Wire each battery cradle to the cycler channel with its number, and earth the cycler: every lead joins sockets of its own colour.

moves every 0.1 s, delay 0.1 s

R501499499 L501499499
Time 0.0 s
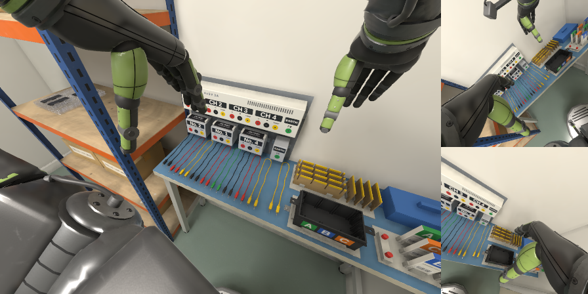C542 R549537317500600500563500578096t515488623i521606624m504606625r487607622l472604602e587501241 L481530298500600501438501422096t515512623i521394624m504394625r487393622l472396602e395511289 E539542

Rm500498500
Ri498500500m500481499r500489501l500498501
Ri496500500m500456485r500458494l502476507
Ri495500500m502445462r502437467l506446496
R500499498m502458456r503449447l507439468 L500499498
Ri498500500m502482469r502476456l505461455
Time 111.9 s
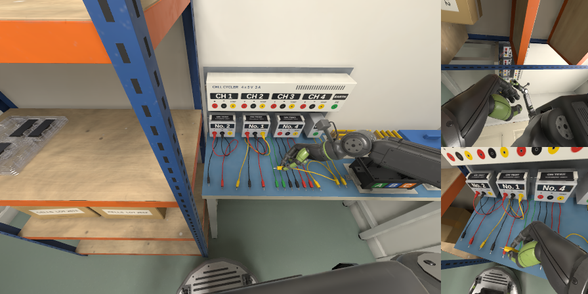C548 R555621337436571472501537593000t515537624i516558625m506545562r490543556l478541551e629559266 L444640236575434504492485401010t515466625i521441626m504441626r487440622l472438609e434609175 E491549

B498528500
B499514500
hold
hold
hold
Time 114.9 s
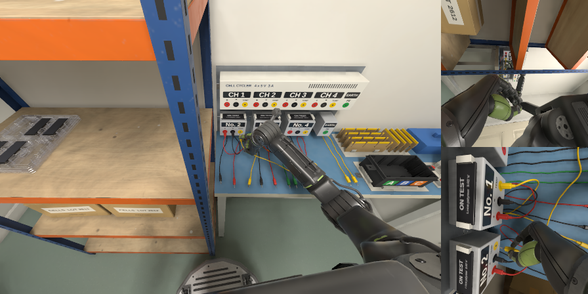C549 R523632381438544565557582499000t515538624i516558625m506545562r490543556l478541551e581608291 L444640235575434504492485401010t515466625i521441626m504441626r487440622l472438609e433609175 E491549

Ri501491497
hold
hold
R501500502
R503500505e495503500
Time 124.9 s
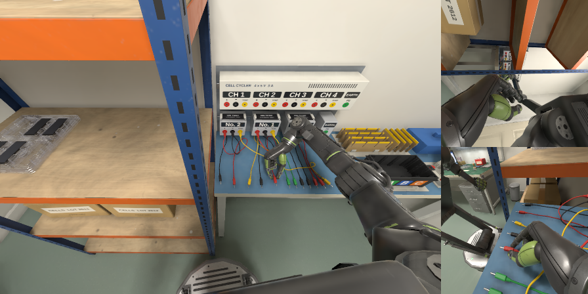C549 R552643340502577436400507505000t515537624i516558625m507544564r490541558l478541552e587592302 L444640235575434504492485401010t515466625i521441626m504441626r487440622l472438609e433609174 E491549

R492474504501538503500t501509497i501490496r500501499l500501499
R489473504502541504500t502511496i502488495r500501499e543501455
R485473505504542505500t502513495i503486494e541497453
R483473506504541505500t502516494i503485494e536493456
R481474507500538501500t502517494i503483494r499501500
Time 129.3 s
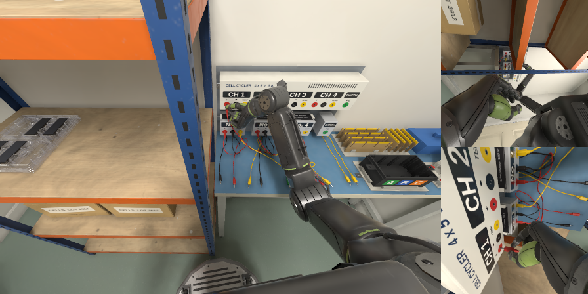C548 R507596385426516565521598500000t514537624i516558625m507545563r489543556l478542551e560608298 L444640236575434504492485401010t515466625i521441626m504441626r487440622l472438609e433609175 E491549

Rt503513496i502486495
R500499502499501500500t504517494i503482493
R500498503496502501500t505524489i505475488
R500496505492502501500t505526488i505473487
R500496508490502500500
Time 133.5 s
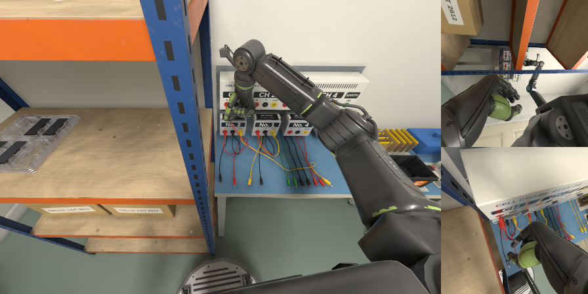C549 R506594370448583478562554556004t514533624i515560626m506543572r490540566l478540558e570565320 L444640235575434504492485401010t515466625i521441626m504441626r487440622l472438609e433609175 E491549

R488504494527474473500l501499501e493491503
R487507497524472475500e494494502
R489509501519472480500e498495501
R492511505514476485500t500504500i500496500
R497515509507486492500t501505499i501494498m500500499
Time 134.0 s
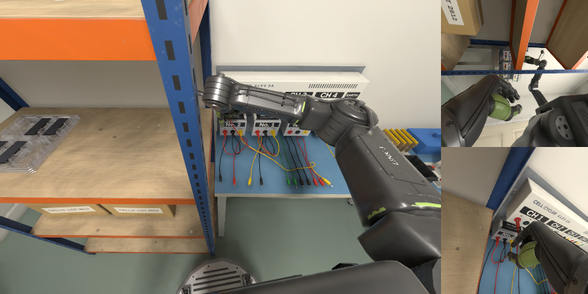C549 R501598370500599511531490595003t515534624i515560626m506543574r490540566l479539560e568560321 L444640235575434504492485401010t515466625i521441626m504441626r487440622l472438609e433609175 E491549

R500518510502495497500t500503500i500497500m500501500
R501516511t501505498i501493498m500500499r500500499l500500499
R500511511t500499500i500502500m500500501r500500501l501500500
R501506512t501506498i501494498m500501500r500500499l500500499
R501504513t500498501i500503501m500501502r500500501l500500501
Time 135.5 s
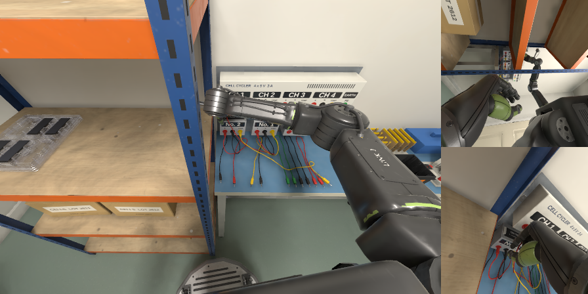C548 R500604381504598519523481596000t515537624i516556625m507538567r490540566l479539560e565563324 L444640238575434504492485401010t515466625i521441626m504441626r487440622l472438609e433609178 E491549

R497500515m498513514
R497503516m498513514
R500504517m498513514
R502505516m498513514
R504504509e506494500
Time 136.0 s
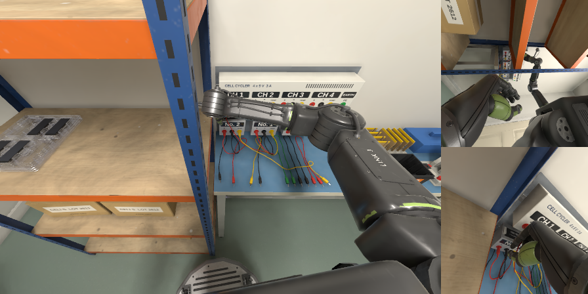C548 R499604382504598520524480595000t515537624i516556625m507539568r490540566l479539560e563564325 L444640238575434504492485401010t515466625i521441626m504441626r487440622l472438609e432609179 E491549

R506502500
R508496493
R511490487m499511509
R517483483m500509507
R521478481m500507505
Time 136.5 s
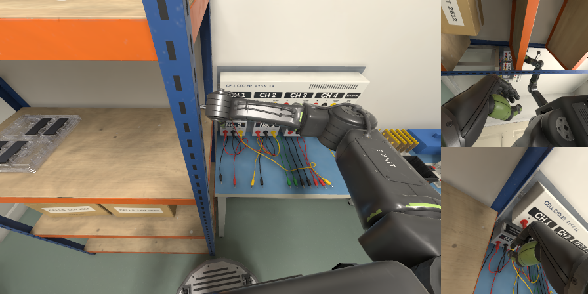C549 R502603373504598517522482596001t515537624i516556625m505550580r490540566l479539560e569562320 L444640236575434504492485402010t515466625i521441626m504441626r487440622l472438609e433609175 E491549

R520481483m500499499
R515487489m500494495
R508493495m501491492
Rm501495496
R500500500
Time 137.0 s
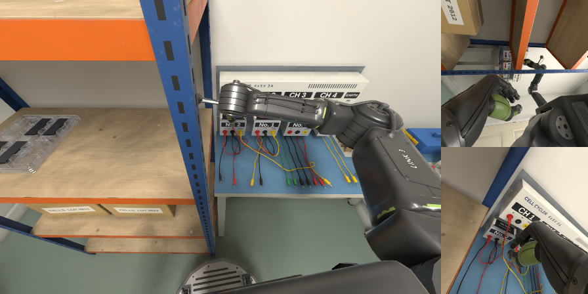C549 R510596368504599516522484596000t515537624i516556625m505548578r490540566l479539560e577559319 L444640235575434504492485401010t515466625i521441626m504441626r487440622l472438609e433609175 E491549

Rm501499499
R501500499500499501500t499494500i499506500m500499499
R501499496500495502500
R503499492500489504500t500495500m500499499e521499492
R509503487497479508500e540501482
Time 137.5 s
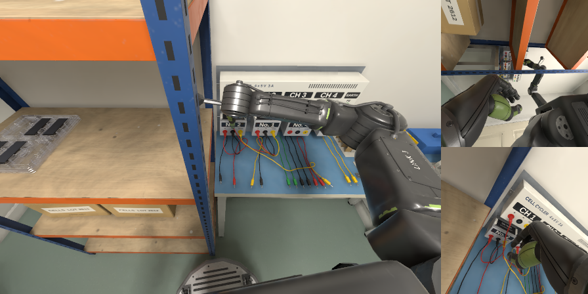C549 R510596367502599516519484597004t515533624i516560625m506545576r490540566l479539560e579559318 L444640235575434504492485401010t515466625i521441626m504441626r487440622l472438609e433609175 E491549

R514509483494470512500m500499499e556504470
R521516480490465513500i500501500m500499499
R524520479486464512500
R525524482485465510500
R525526485485468509500
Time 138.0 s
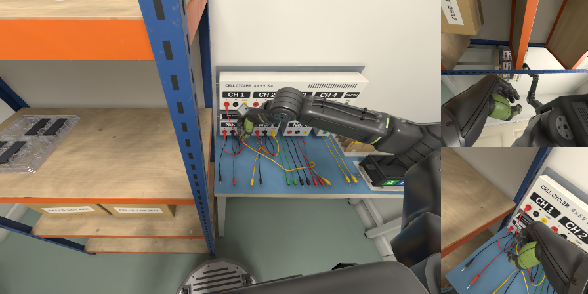C549 R518604356479597493463499593006t515531624i516562625m506544575r490540566l479539560e603561303 L444640235575434504492485401010t515466625i521441626m504441626r487440622l472438609e433609175 E491549

R525529486486469508500
R525532486487469508500
R525535487489468508500e494528498
R525540487488465509500
R524543487487463510500
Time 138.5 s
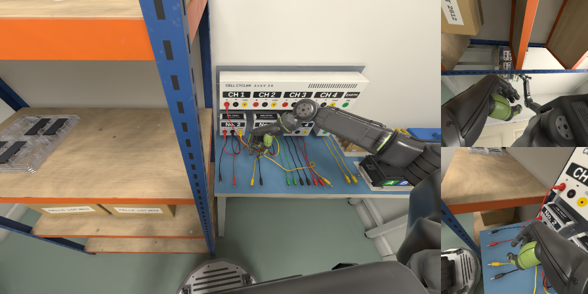C549 R530618348479590461422509562007t515531624i516562625m506544575r490540566l479539560e609569296 L444640235575434504492485401010t515466625i521441626m504441626r487440622l472438609e433609175 E491549

R518540490487465507500
R512537493488468503500
R507530496492479500500
R504522498496491499500
R503513498499497499500
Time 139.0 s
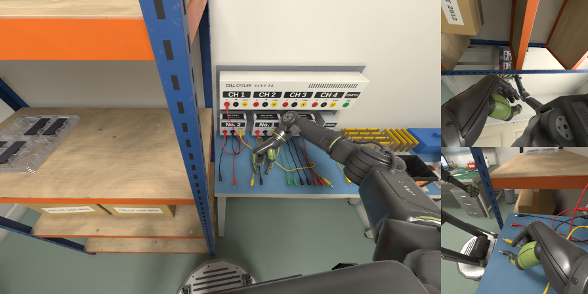C549 R540640342500576435400506508007t515531624i516562625m506544575r490540566l479539560e589582307 L444640235575434504492485401010t515466625i521441626m504441626r487440622l472438609e433609174 E491549

hold
hold
hold
hold
hold
R498502495501499500500
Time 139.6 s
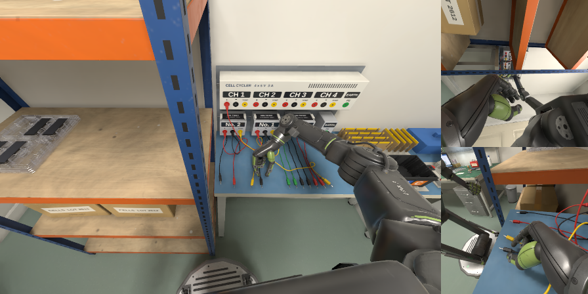C549 R540642342501576435400507506007t515531624i516562625m506544575r490540566l479539560e586583308 L444640235575434504492485401010t515466625i521441626m504441626r487440622l472438609e433609175 E491549

R497505491500497500500
R498509493
R499511498
R500510500
R499508500
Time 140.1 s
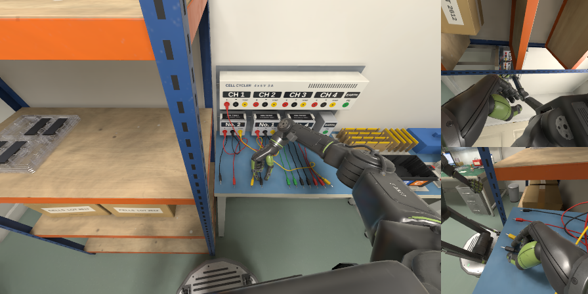C549 R540646340503576435400507503007t515531624i516562625m506544575r490540566l479539560e586585307 L444640235575434504492485401010t515466625i521441626m504441626r487440622l472438609e433609175 E491549

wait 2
Ri499503501
hold
Ri499504501
Ri498504501
R501501499t500504500i499499501
Ri500498501
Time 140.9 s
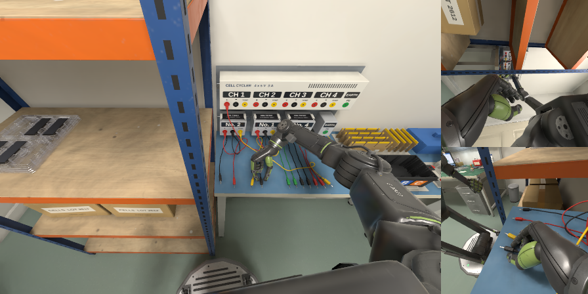C549 R540647340503576435400506503006t515531624i516560625m506544574r490540566l479539560e585586307 L444640235575434504492485401010t515466625i521441626m504441626r487440622l472438609e433609175 E491549

Rt500504500i500496500
Rt500504500i501494500
Rt500503499i500496499
Rt501510497i502489496m500500498r500500498l500500498
R502502499t502518493i503483492m500500497r500500497l501500497
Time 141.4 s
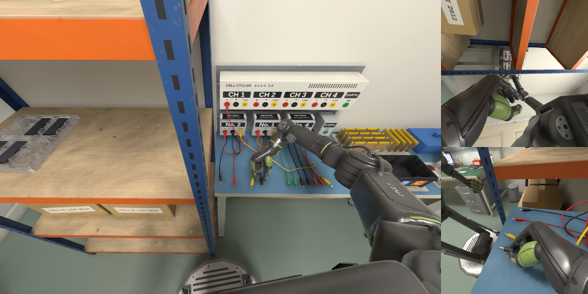C549 R540647340502576435400506504001t515535624i516558626m506544574r490540566l479539560e585585307 L444640235575434504492485401010t515466625i521441626m504441626r487440622l472438609e433609175 E491549

Rt502519493i503481492m500500497r500500497
Rt502519493i503481492m500500497r500500497l501501497
Rm500500497r500500497
Rm500500497r500500497l500500498
Rm500500497r500500497l500500498
hold
R501499500t502519493m500500497r500501497l500501498
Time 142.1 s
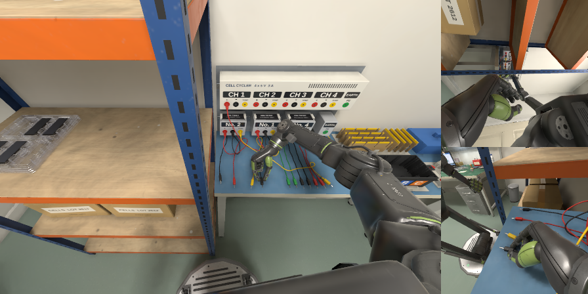C549 R540647340503576435400506504000t515536624i516556625m506544568r490540559l479540554e585586307 L444640235575434504492485401010t515466625i521441626m504441626r487440622l472438609e433609175 E491549

R500492500
R499483501501503500500t502516494i503484494m500500497l500501498
R498476503501516500500t501510497i501490497m500500497r499501499l500501498e529489488
R498475503500530501500t501508497i501492497e544488476
R498474504501538503500t501509497i501490496m500501498r500501499l500501499e551488466
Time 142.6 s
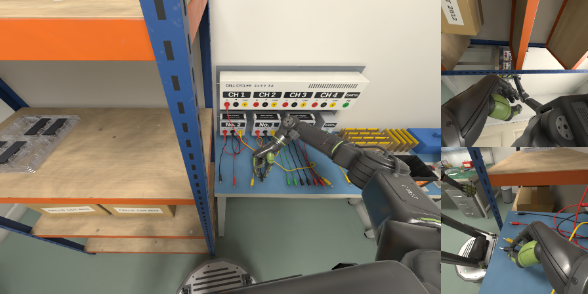C549 R539640341493577436402507519000t515536624i516557626m506544564r490541557l478541551e591583305 L444640235575434504492485401010t515466625i521441626m504441626r487440622l472438609e433609174 E491549

R497473505502540505500t501511497i502488496r500502499e550487460
R495472505504541506500t502513496i502486495e545485458
R493473506504540505500t502515495i502484494e537480462
R492476507500536501500t502517494i503482493e526474476
R492481507495530498500t503519493i504480492
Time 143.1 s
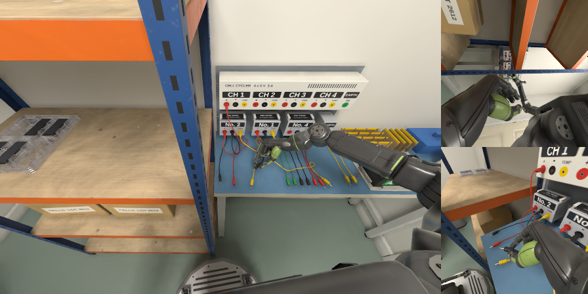C549 R535628345451577459434498575000t515536624i516557626m506545562r490543556l478542551e615575286 L444640235575434504492485401010t515466625i521441626m504441626r487440622l472438609e432609175 E491549

R491482508493526497500
R491483508491525496500t503517494i501483493
R492484508489525497500t505518493i495482491
R492484509487526497500t504511495i497489494
R492482511484529498500t505511496i500488494
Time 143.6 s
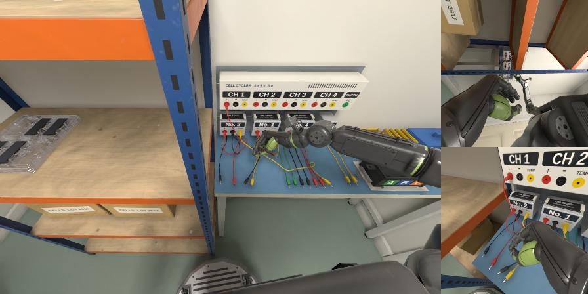C549 R530617349439575477482515597000t511545621i520548623m506545562r490543556l478542551e619565284 L444640235575434504492485401010t515466625i521441626m504441626r487440622l472438609e433609175 E491549

R490480514482533500500t504496504i497503503m500498512r500497510l501497509
R489481515480534503500
R489482515478535505500t505499502i498501501
R491483515478534508500t504506498i500494498m500501502l500500502e486496519
R492485513481530510500t502506498i500495498m500500498r500501498l500501498e488496515
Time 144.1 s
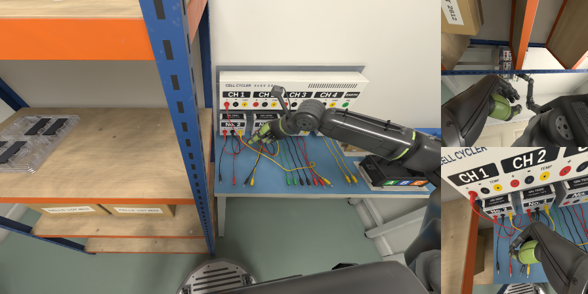C549 R525607357426566491535549580000t513541625i517552626m506543574r490540566l479539559e614563292 L444640235575434504492485401010t515466625i521441626m504441626r487440622l472438609e433609175 E491549

R495492507489517507500m500500497r500500497e493499508
Rm500500497r500500497l501500497e497500503
Rt503505499m500500497r500500497l500500498
R500499500t503504499i501496499r500501498l500500498
R500502498501497499500t503503499i501497499
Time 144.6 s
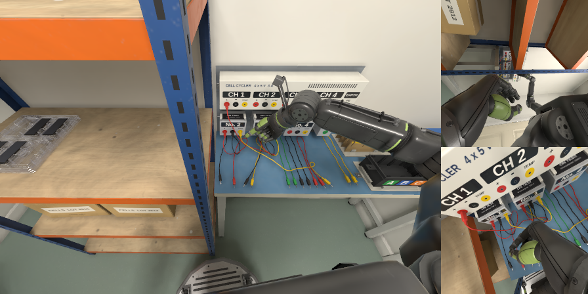C549 R523604359419559499545563563000t513541624i517551625m506543570r490540562l479540556e611562296 L444640235575434504492485401010t515466625i521441626m504441626r487440622l472438609e433609175 E491549

R501507494502493498500t502498499i500502500m500500502r500500502l501500501
R503515488504483498500t502493500i499508500m500500504l501499503
R504524483504470498500t502492500i499510500m500500505
R505530482504461498500i499507500r500500502l500500502
R504531483504457499500t500497500r500500502l500500502
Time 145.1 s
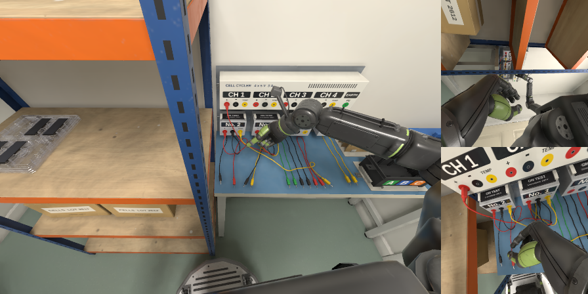C549 R525612353426563477524558578002t515534624i516559625m506543574r490541563l479539558e612564294 L444640236575434504492485401010t515466625i521441626m504441626r487440622l472438609e433609175 E491549

R502529484509457501500r500500502
R500527486517459503500
R500525488522461506500
R501524489524463510500
R501524491522464512500
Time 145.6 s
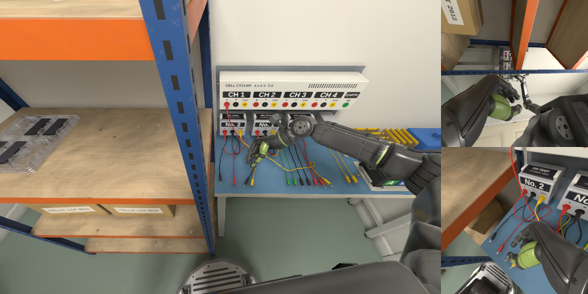C549 R527628344453571448458534584004t515533624i516560625m506543575r490541566l479539560e610572293 L444640235575434504492485401010t515466625i521441626m504441626r487440622l472438609e433609175 E491549

R501525494516463512500
R499524496511465510500
R498521498506477506500e479515513
R499516499502488502500
R500508500
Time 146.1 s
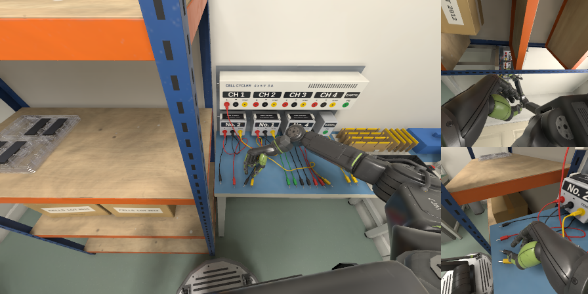C549 R527640341469576443416507555004t515533624i516560625m506543575r490541566l479539560e602584295 L444640235575434504492485401010t515466625i521441626m504441626r487440622l472438609e433609174 E491549

hold
hold
hold
R496502496500500499500
R492506493
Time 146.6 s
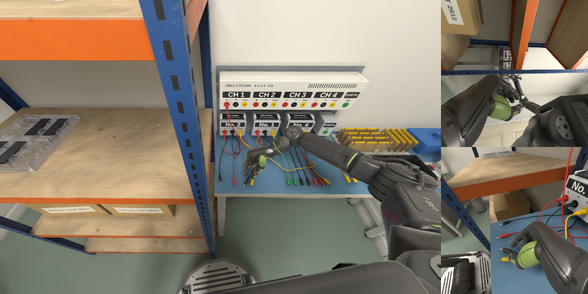C549 R528642341470576442415507553004t515533624i516560625m506543575r490541566l479539560e601585297 L444640235575434504492485401010t515466625i521441626m504441626r487440622l472438609e433609175 E491549

R493509494
R497511498t500501500
R500510501
R500509500
Rt498497501
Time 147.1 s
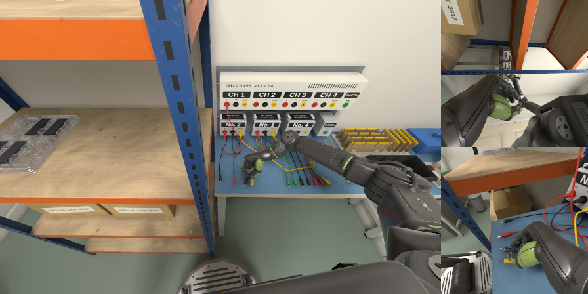C549 R525647340471576442415507553002t517535624i516560625m506543575r490541566l479539560e599587296 L444640235575434504492485401010t515466625i521441626m504441626r487440622l472438609e433609175 E491549

Rt498498501
R501503499500499499500
Ri499502501
hold
Rt499499500
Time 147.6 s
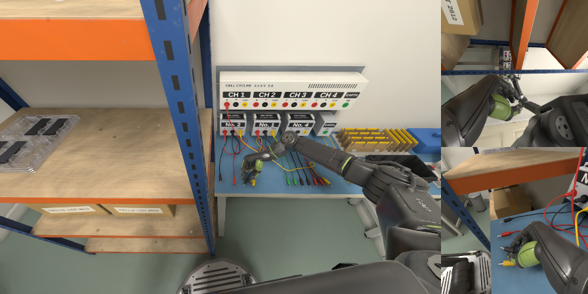C549 R525647340471576442415507552003t515533625i516559625m506543575r490541566l479539560e599587297 L444640236575434504492485401010t515466625i521441626m504441626r487440622l472438609e433609175 E491549

R501502499t500500499
R501501499i498503501
Rt500506500i500496501
Rt500504500i500496500
Rt500504500i501493499
Rt501504498i501492497m500500499
